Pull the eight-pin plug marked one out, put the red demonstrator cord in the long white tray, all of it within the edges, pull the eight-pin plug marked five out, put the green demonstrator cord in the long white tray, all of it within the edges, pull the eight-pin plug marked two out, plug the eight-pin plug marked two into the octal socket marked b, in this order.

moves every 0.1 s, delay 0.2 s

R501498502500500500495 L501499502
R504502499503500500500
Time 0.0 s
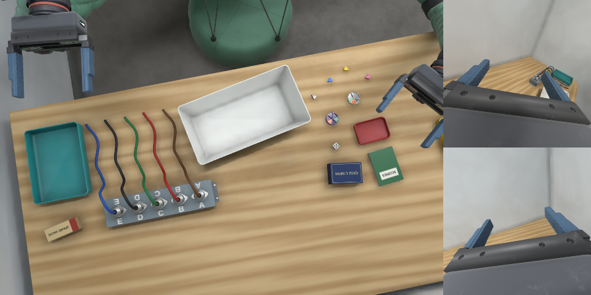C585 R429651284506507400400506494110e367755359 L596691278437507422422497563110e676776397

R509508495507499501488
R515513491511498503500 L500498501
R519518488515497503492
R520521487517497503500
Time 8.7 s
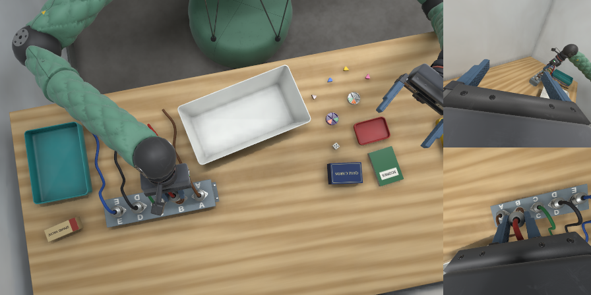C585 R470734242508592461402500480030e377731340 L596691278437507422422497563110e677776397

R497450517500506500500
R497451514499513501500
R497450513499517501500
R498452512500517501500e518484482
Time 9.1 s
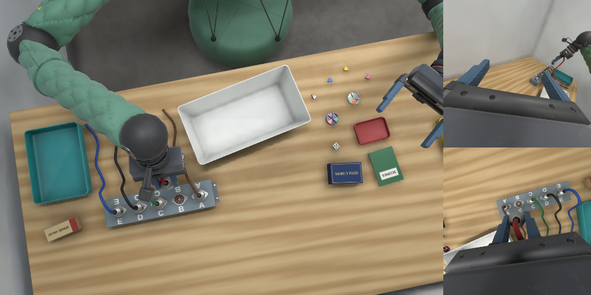C585 R468713249504592460401500490030e379725337 L596691278437507422422497563110e677776397

R500454513499518501500e515475485
R503458514499517501500e511468489 Le498501499
R507468515499515501500e507464494 Le498502499
R509477514499514501500e503463499
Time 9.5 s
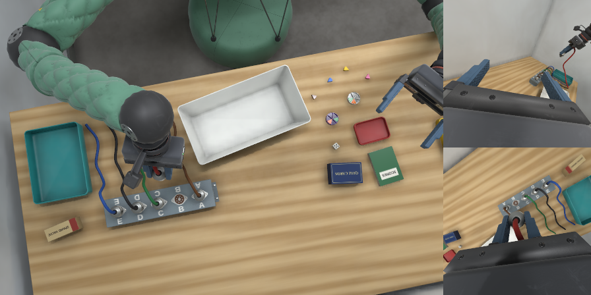C585 R468695254493591460401499515030e384714333 L596691278437507422422497563110e677775397

R510483514499514500500e503462501 L500498501
R513487515500514500500e505462501
R515490516500515500500e506464501
R518491518499516501500e510461500
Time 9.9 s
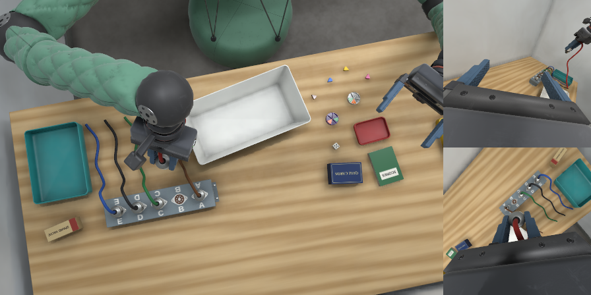C585 R472687260483591462407498536030e384697334 L596691278437507422422497563110e676775397

R521494520499517501500e512460500
R524496522499518500500e515459500
R525498523499518500500e518460499
R525498523499518501500e521461498
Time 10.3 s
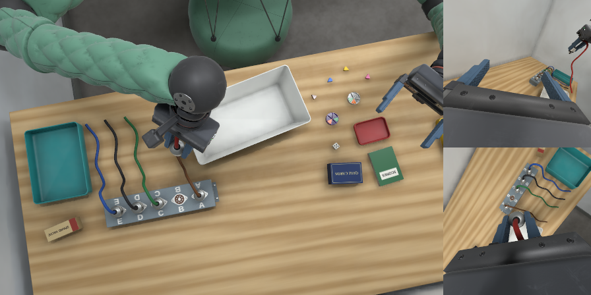C585 R481686268473590466419498559030e388679335 L596691278437507422422497563110e676775397

R526498523499518501500e524462497
R526498523499518500500e525464498
R526499523500518500500e527465498
R526498523500517500500e529468497
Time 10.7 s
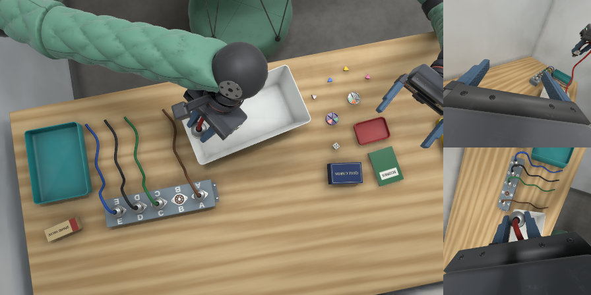C585 R491686277464589473438499578030e396663336 L596691278437507422422497563110e676775396

R526498524499517500500e530470497
R525499523499517501500e531466500
R525499522499517501500e533462504
R521498518499514500500e529465507
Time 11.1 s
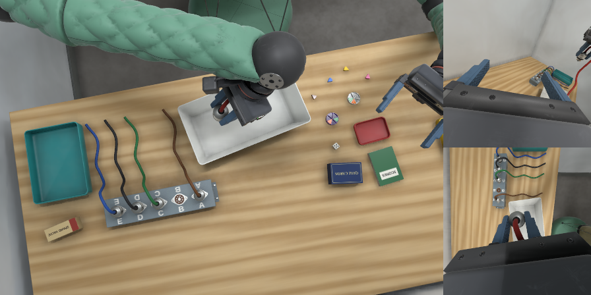C585 R502686286457588482460499592030e406648337 L596691278437507422422497563110e676775396

R515498514500510500500e523473507
R507498508500505500500e515485502
R502498503
hold
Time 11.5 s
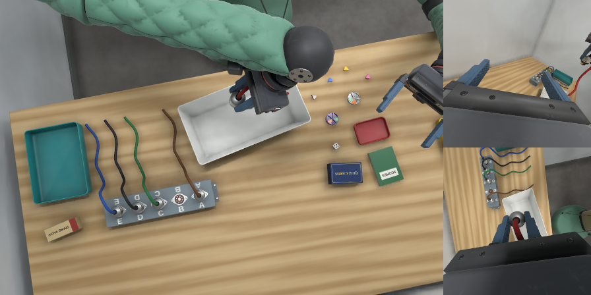C585 R509686292454588488475500597030e414635342 L596691278437507422422497563110e676775396

hold
hold
hold
hold
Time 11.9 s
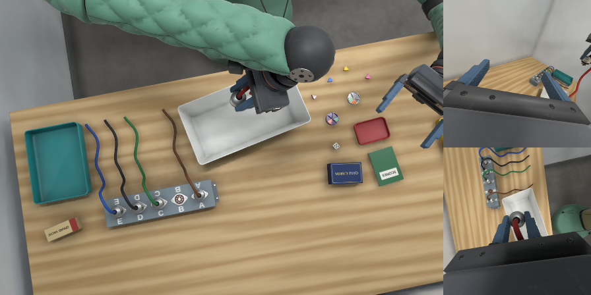C585 R508686292454588488475500597030e414635342 L596691278437507422422497563110e676775396

R500500502
R500509502e507497499
R499520501e508494501
R499533501e506501495
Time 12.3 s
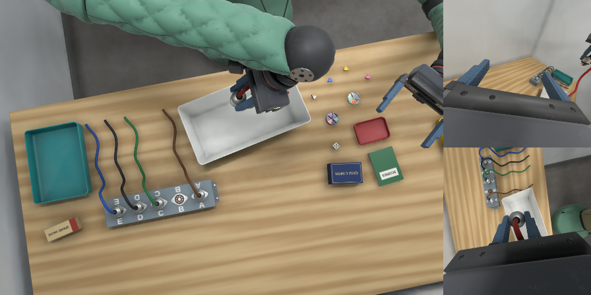C585 R508688292454588488475500597030e414635342 L596691278437507422422497563110e676775396

R499543500e504512487
R497550500e503519483
R496552500e502521482
R492548498e497528480
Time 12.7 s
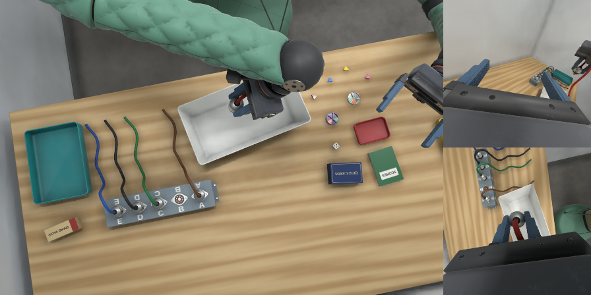C585 R508703292454588488475500597030e415635341 L596691278437507422422497563110e676775396

R487548496499500499500e491533481
R480547493e487531487
R475544491498500499500e485527492
R476541491497500499500e487525493
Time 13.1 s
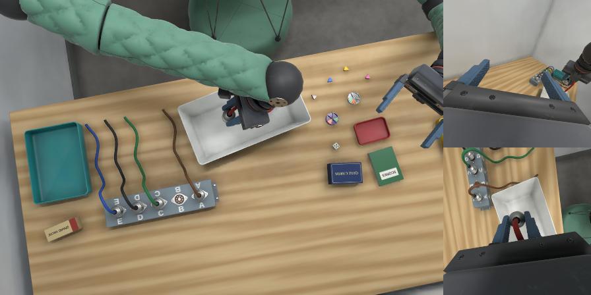C585 R502728289454588488475501597030e409649334 L596691278437507422422497563110e676775396

R479542492497500500500e490526491
R485543494497500501500e495530487
R489542496e497536484
R493535497498500501500e498535485
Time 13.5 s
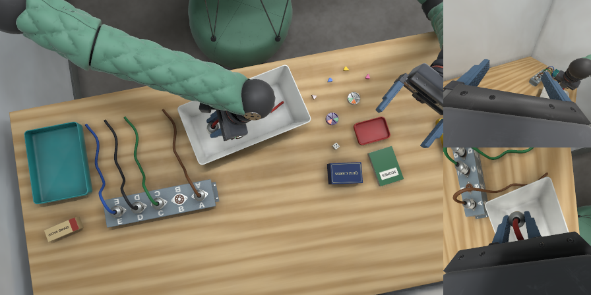C585 R492747285455588484475504597030e403660332 L596691278437507422422497562110e676775397

R495529498e501527487
R499522500e506517489
R500522501e504520489
R500520501e503527489
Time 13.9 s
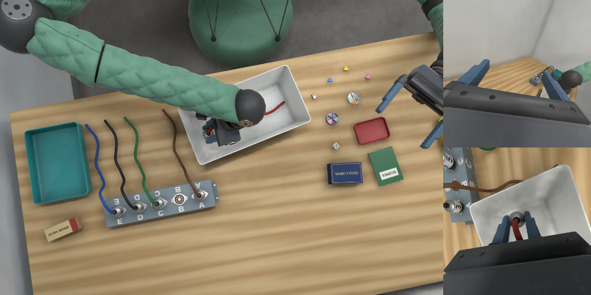C585 R490761284454587483475506597030e401671328 L596691278437507422422497563110e676775396

R499517501e503521491
R500510501
hold
hold
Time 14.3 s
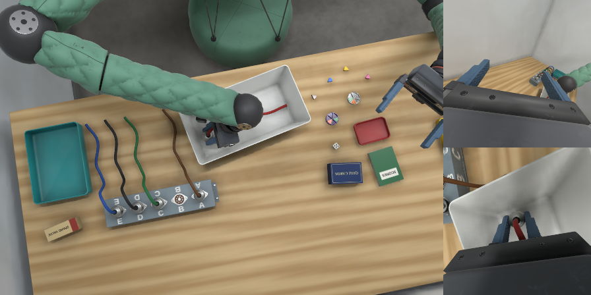C585 R490769283454587483475506597030e400679326 L596691278437507422422497563110e676775397

hold
R500498501499500501518
hold
hold
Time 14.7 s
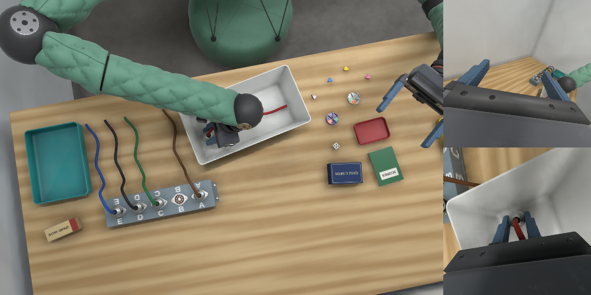C585 R490768284454587483475506597030e400679326 L596691278437507422422497563110e676775397

hold
R501497502
R502489502
R504480502
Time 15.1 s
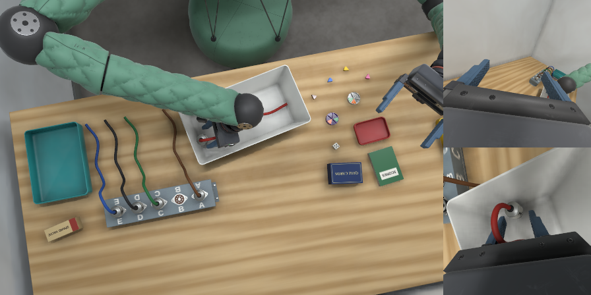C585 R490768284453587482475506597048e401678326 L596691278437507422422497563110e676775397

R506468503
R507459504
R508454504e506482503
R507452503501500499500e507480504
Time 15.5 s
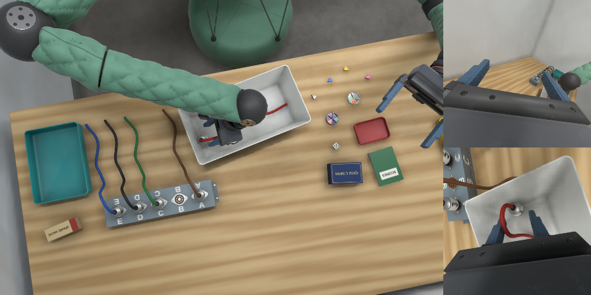C585 R492756284453587482475506597048e400674327 L596691278437507422422497563110e676775397

R503455498503501497500
R499463493506502495500
R496474493506502495500
R497482494504502496500
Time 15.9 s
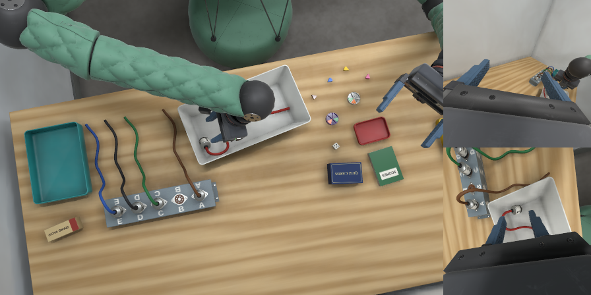C585 R493738283457589487477503597048e399668331 L596691278437507422422497563110e676775396

R499491498
hold
R501498501500500500500
R500498501
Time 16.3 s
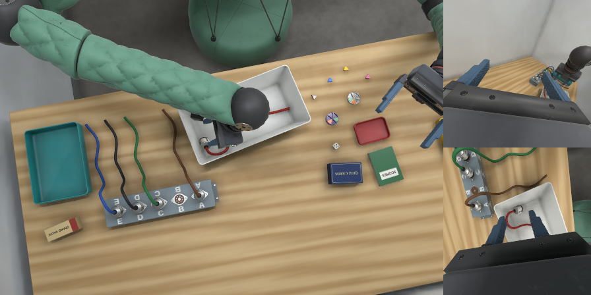C585 R493734282460591491478500598048e397668332 L596691278437507422422497563110e676775397

R499498500500499500500
R495498495500494500500
R491499489500489500500
R487499484500485500500
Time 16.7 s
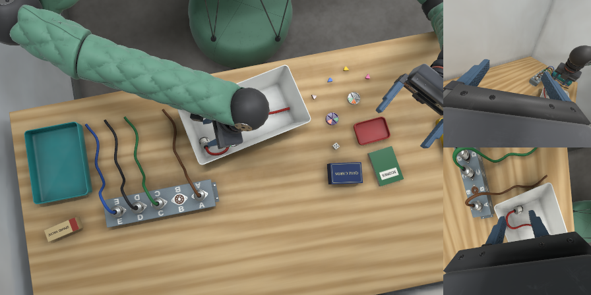C585 R492734280461591490475500597048e396669333 L596691278437507422422497563110e676775396

R485498482500482500500e492506504
R485498481500482500500e490506505
R485498481500482500500e490508505
R485499481500482500500e490509505
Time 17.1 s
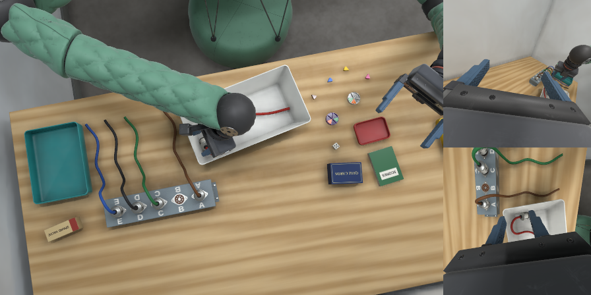C585 R485734272464592481452499588048e390672336 L596691278437507422422497563110e676775397

R486498482499482500500
R486498482499481500500
R486498482500481500497
R486498482500482500500
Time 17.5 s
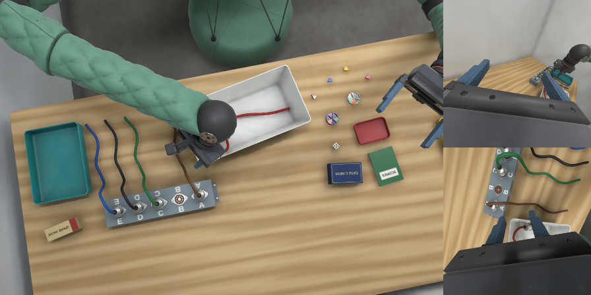C585 R479734264471592472430499571048e384676340 L596691278437507422422497563110e676775396

R486498481500482500500
R485499482500482500500
R485499482499481500500e491508506
R486498482499482499500
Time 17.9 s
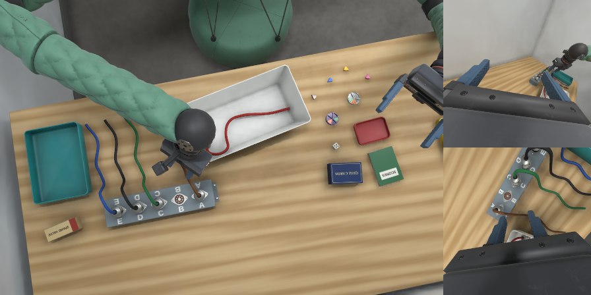C585 R472734255480592466413499549045e378681344 L596691278437507422422497563110e676775396

R486497482500482499500
R486499483500482500500
R486499482500482500500
R487499483500482500500
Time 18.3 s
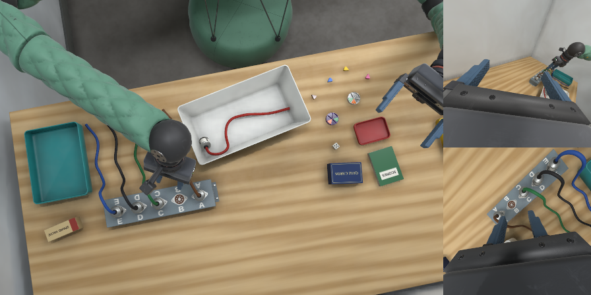C585 R466734247490592462403500524045e373685348 L596691278437507422422497563110e676775397

R487499484500482500500
R489501486499482500500e498504501
R490504487499482500500
R490509489500485500500
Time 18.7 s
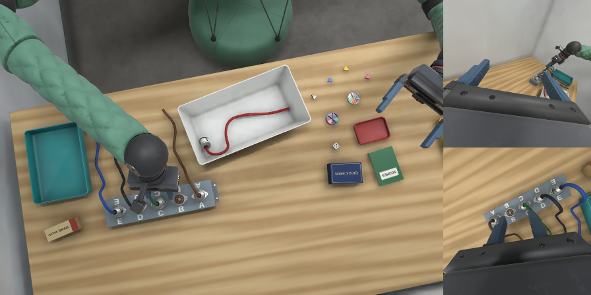C585 R460735239501592461400499496045e370688350 L596691278437507422422497563110e676775397

R491516490500490499500
R494526493500495499500
R497534497500498500500
R499535500e505505493
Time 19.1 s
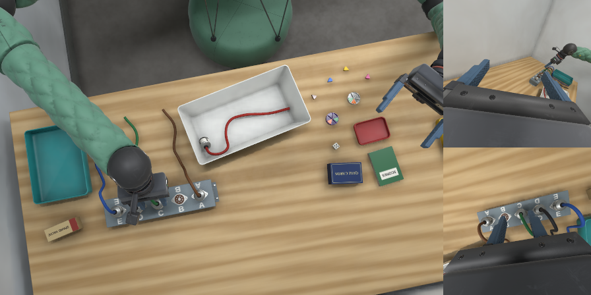C585 R457743234508592462402500480045e369692351 L596691278437507422422497563110e676775397

R500530501
R501523502
R500519502
R500516502
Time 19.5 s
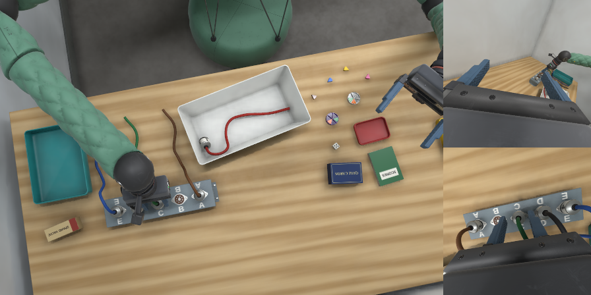C585 R456757234508592462402500480045e369695350 L596691278437507422422497563110e676776397

R500513502
R500507501
hold
hold
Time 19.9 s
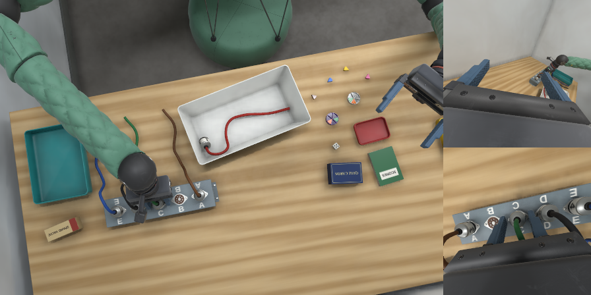C585 R456763234508592462402500480045e369697350 L596691278437507422422497563110e676775397

R501498502500500500460
R501498502500500500460
R501498501500500500460
R500498501500500500461
hold
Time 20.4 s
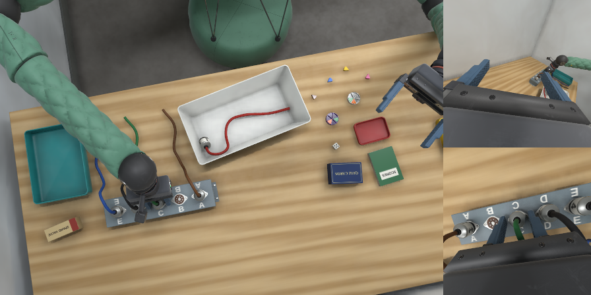C585 R456763234508592462402500480032e369697350 L596691278437507422422497563110e676776397

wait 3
R501496501
R501493501
R501492501500500498500
R501490501500500496500
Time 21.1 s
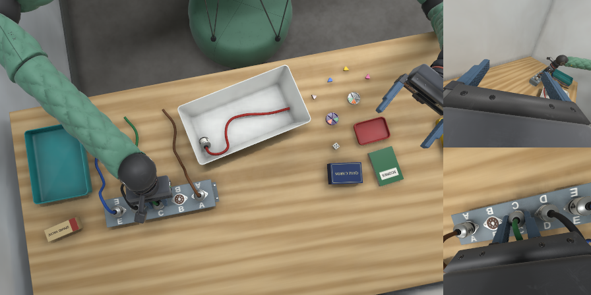C585 R456763234508592462402500480030e369697350 L596691278437507422422497563110e676776397

R501489501498500501500 L501498503
R502488501497500506500
R502487501498500502500
R501486501500500494500
